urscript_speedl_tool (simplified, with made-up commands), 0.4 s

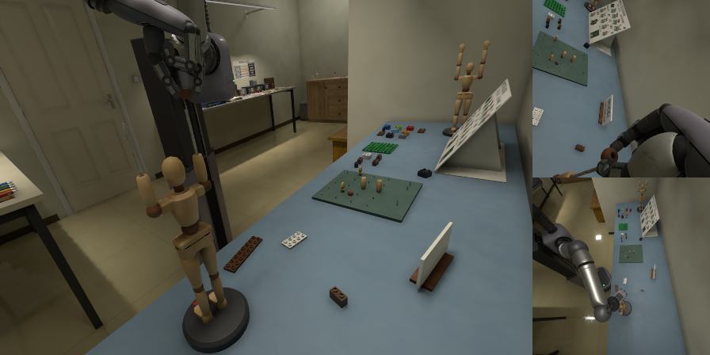R -113 14 359, -2 100 6, 98 1 17, 5, tips 14 27 105, 13 52 105, 5 37 56, -9 35 50. Base. Camera 1143, -5 40 91, 99 12 0

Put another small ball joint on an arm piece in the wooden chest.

speedl(in_tool([-0.004, -0.005, 0.004, 0.00, 0.00, 0.00]), a=5)
rq_move(255)
set_thumb([0.000, 0.000, 0.000])
set_index([0.000, 0.000, 0.000])
set_middle([0.000, 0.000, 0.000])
set_ring([0.000, 0.000, 0.000])
set_base([0.000, 0.000, 0.000])
